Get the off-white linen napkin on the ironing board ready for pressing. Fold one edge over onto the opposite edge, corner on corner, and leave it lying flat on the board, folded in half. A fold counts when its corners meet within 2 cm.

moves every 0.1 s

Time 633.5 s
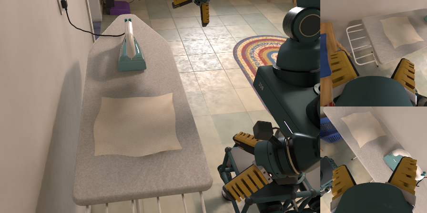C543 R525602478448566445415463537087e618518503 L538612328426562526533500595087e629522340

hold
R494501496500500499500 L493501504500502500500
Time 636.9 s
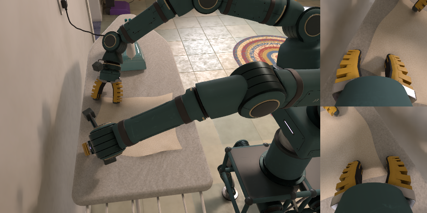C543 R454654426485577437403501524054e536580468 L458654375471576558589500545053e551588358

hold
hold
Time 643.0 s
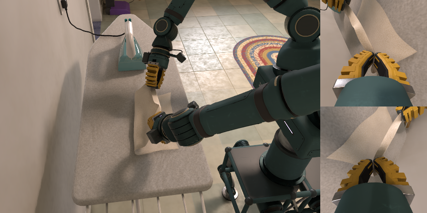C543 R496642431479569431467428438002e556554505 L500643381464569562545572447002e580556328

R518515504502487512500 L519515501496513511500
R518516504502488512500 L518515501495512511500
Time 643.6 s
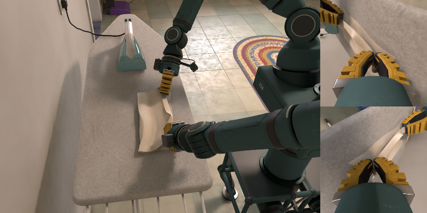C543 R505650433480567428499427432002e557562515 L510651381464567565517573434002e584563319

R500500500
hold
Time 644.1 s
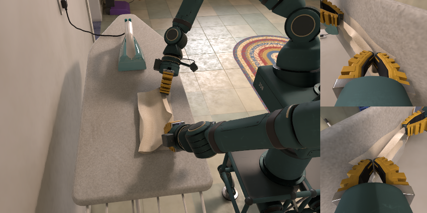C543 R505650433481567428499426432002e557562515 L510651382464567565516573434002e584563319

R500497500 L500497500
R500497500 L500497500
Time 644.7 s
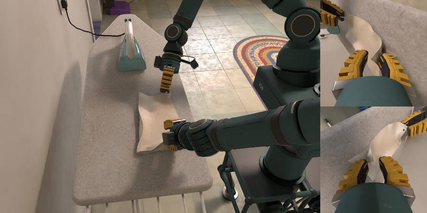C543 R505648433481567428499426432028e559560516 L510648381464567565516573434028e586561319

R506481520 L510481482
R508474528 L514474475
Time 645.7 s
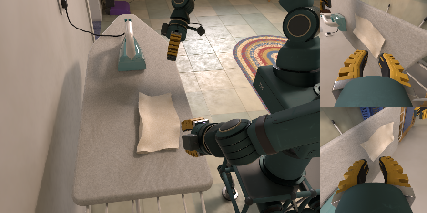C543 R511628455481567428499427432028e579543521 L521628361464567565516573434028e606545318

R500501498500503498472
R499502496499506495500
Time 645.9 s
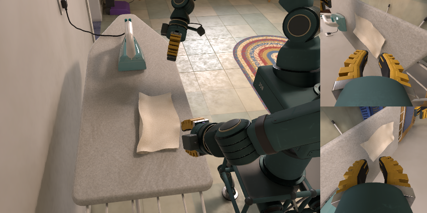C543 R511628455480567428497427432028e579542521 L521628361464567565516573434028e606545318

R498504493498509491500 L500500500
R498505492497512489500
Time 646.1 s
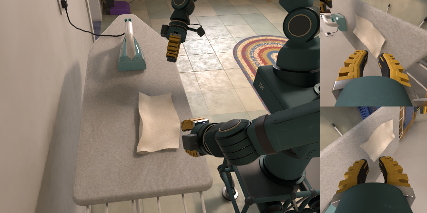C543 R511629453480567429488426434020e578542520 L521628361464567565516573434028e606545318

R498505490497513488500
R498504489498514488500
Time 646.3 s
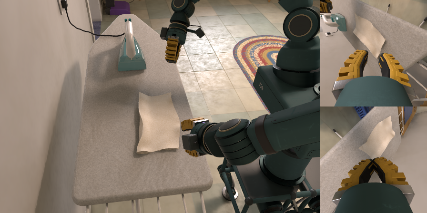C543 R510630451479567429475426437000e577542518 L521628361464567565516573434028e606545318

R498504488498514488500
R498504489498513488500
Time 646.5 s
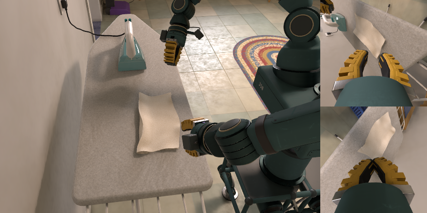C543 R510630449478568431462428442000e575542516 L521628361464567565516573434028e606545318

R498505488497513488500
R497504488497513488500
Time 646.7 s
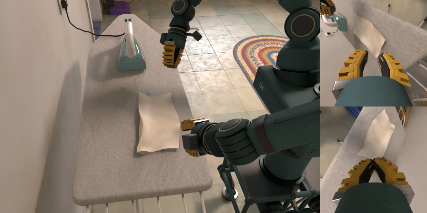C543 R509632446477569431450431448000e574542514 L521628361464567565516573434028e606545318

R498504488497513488500
R498505488498513488500
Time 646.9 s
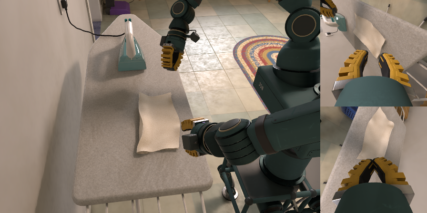C543 R509632444477570432439435455000e572541511 L521628361464567565516573434028e606545318

R498506488498513488500
R497505488497513488500
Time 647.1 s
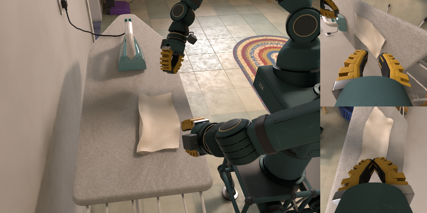C543 R508634441477571433429441462000e570541509 L521628361464567565516573434028e606545318

R498506489497513488500
R498507489498514488500
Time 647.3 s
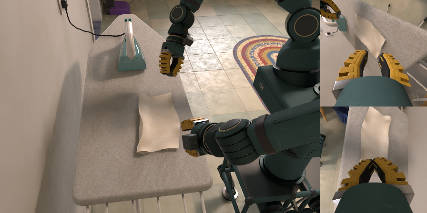C543 R508635438477571434420447471000e568541506 L521628361464567565516573434028e606545318

R498507489498514488500
R498508489497513488500
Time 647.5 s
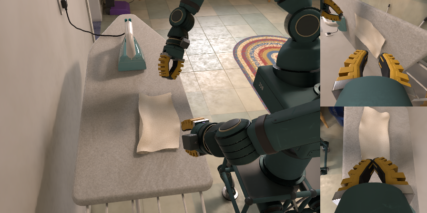C543 R507637436477573435413454480000e567541503 L521628361464567565516573434028e606545318

R498509490497513488500
R498510491498513488500
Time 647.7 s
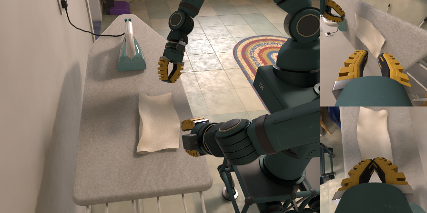C543 R507639434477573436408463490000e565542501 L521628361464567565516573434028e606545318

R498511492498513488500
R499512493497513488500
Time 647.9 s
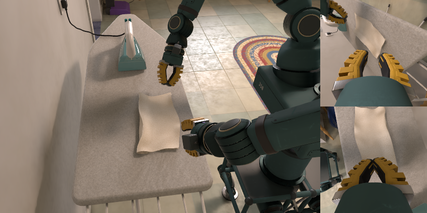C543 R507641432478574437404471500000e563542498 L521628361464567565516573434028e606545318

R499513494497513488500
R499514495498513488500
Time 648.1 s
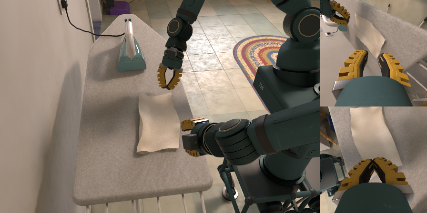C543 R506644431478575437402480510000e560544496 L521628361464567565516573434028e606545318

R499515496498513489500
R499516497497513489500
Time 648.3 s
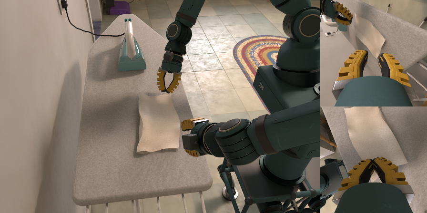C543 R506646430479576438402487518000e558545494 L521628361464567565516573434028e606545318

R500513499498510491500
R500510499499507494500
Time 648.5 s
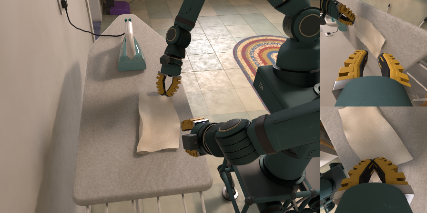C543 R506650429479576439404495527000e557547493 L521628361464567565516573434028e606545318

R500509499499504497500
R500510500
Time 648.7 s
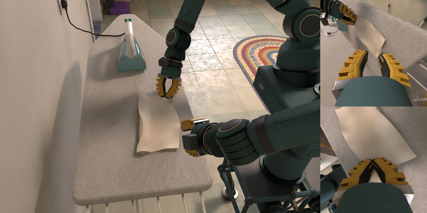C543 R506652429479577439405499531000e555549494 L521628361464567565516573434028e606545318

R500509500
R500506500
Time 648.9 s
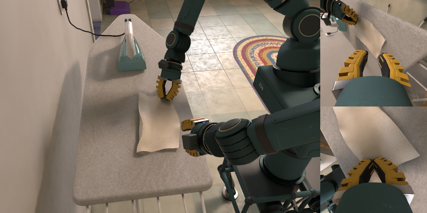C543 R506654429479576439405500531000e554550495 L521628361464567565516573434028e606545318

R500504502
R499504505
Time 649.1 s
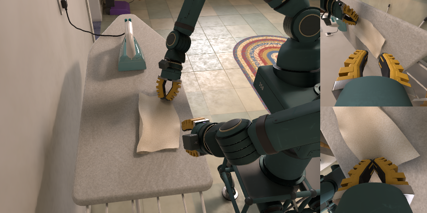C543 R506654429479576439405499531000e554551495 L521628361464567565516573434028e606545318

R499504508
R499504510
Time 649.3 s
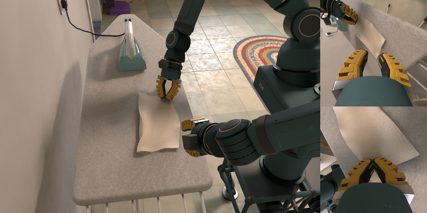C543 R506654430479576438405499531000e555550495 L521628361464567565516573434028e606545318

R499504509
R499503508
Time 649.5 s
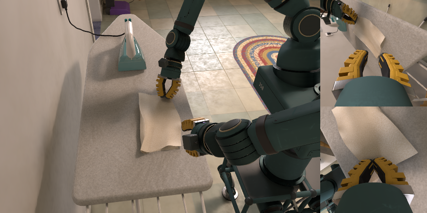C543 R506654431479576438405499531000e555550496 L521628361464567565516573434028e606545318

R499501506
R500498504
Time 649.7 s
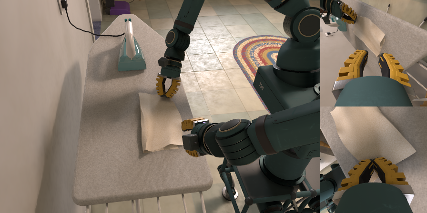C543 R506654433479576439405500532000e555550496 L521628361464567565516573434028e606545318

R500489502
R501479502501500500540
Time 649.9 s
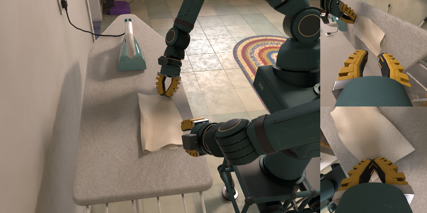C543 R506652433479576439405500532000e557548496 L521628361464567565516573434028e606545318

R504469509500500500540
R507464520500500500540
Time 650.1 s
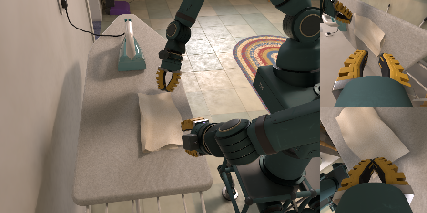C543 R507646435479576439405499532002e561543494 L521628361464567565516573434028e606545318

R509462530500500500540
R511467531500499499529
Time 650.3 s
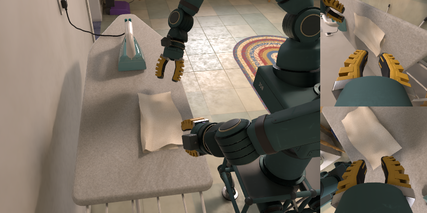C543 R508637441479576439405499532042e568536495 L521628361464567565516573434028e606545318

R510475527
R507484519
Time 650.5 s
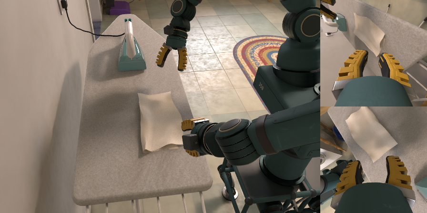C543 R511632447480576439405500531054e574532497 L521628361464567565516573434028e606545318

R503492511500500500500
hold
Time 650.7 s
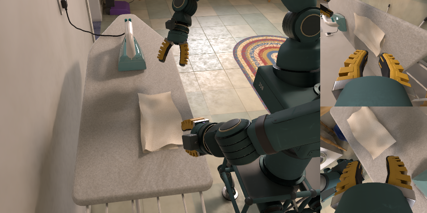C543 R511630449480576439405500531054e577531497 L521628361464567565516573434028e606545318

R500500500
hold
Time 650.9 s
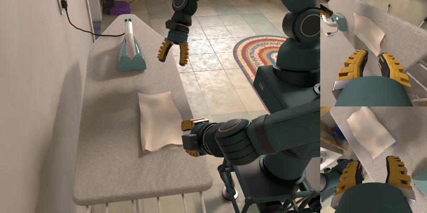C543 R511629450479576439405500531054e577531497 L521628361464567565516573434028e606545318

L500500500500499500472
L499501501501497498500
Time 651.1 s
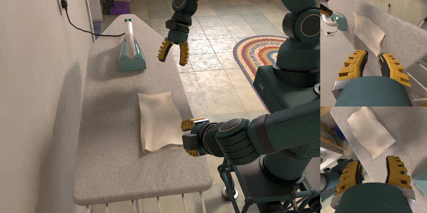C543 R512629450479576439405500531054e577531497 L521628361464567565517573434028e606545318

L499502503502494495500
L498503506504491492500
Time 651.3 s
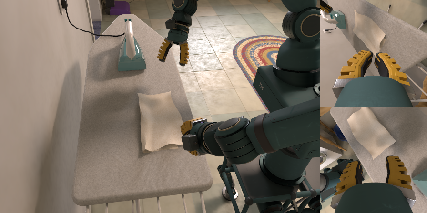C543 R511629450480576439405500531054e577531497 L521629362463567564524573436000e605545318

L497504509505488490500
L497505510505487489500
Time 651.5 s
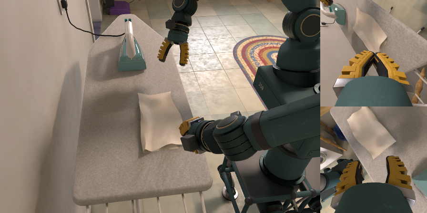C543 R511629450479576439405500531054e577531497 L520629364463568564533574441000e604545320

L497505510505487488500
L496504510506487488500
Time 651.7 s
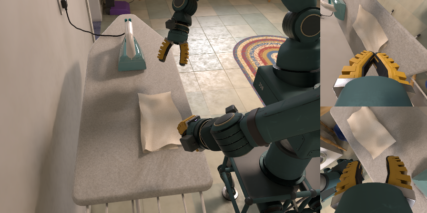C543 R511629450480576439405500531054e577531497 L519631367463569563548572449000e602544321

L496504510506486489500
L496504511505486489500
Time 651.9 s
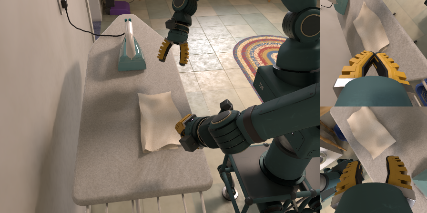C543 R511629450480576439405500531054e577531497 L518632369462569562558570458000e600544323

L496504511505487489500
L496504512505487489500
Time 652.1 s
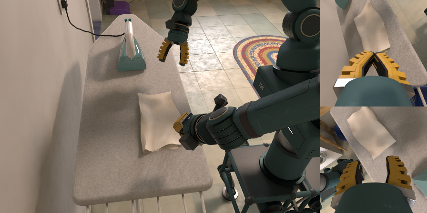C543 R511629450479576439405500531054e577531497 L517632371462570561566567465000e598543325

L496505511505487489500
L496505511505487489500
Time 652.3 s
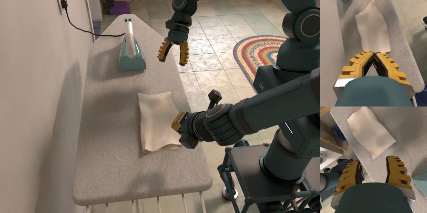C543 R511629450479576439405500531054e577531497 L516633374462571560576561477000e596543327

L497506511505487489500
L497506511505486488500
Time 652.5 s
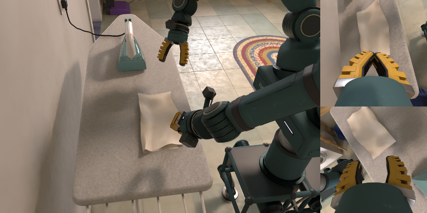C543 R511629450479576439405500531054e577531497 L516634375462571559581556484000e594542329

L496507511506486488500
L496507510506487489500
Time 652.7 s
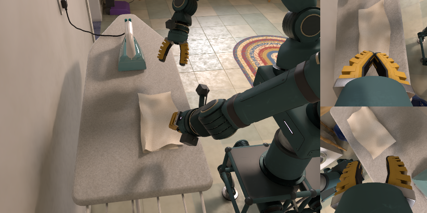C543 R511629450479576439405500531054e577531497 L515636378462572558587549496000e592542331

L497508509505487489500
L497509509505487489500
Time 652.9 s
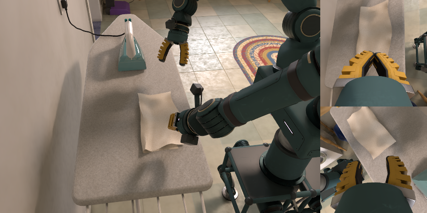C543 R511629450479576439405500531054e577531497 L514638380463573557591540509000e589543333

L497510509505487489500
L497511507505487489500
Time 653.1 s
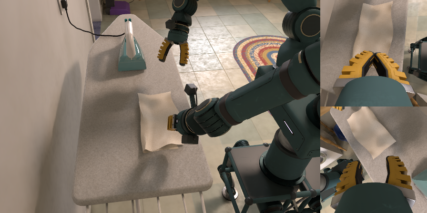C543 R511629450479576439405500531054e577531497 L513640382463574557593531519000e587543334

L497511507505486489500
L498512506505486488500
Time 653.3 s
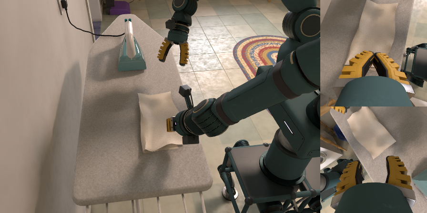C543 R511629450479576439405500531054e577531497 L513643384464575556593522530000e585544336

L499513505505487489500
L499515503505487489500
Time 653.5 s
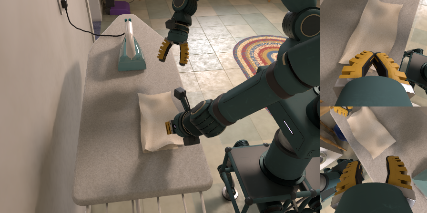C543 R511629450479576439405500531054e577531497 L513646385465576555591513540000e582545338

L499516502505487489500
L499513502504490492500
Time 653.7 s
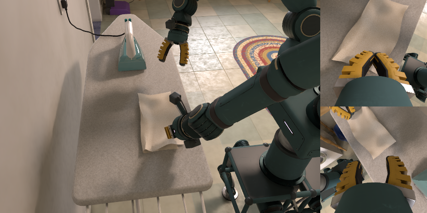C543 R511629450480576439405500531054e577531497 L512649385466576555587504549000e580546339

L500511501503493494500
L500509500
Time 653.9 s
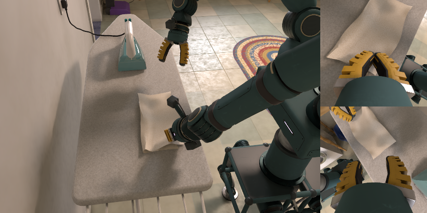C543 R511629450480576439405500531054e577531497 L512651385466576555586501552000e578548339

L500510500500499499500
L500509500
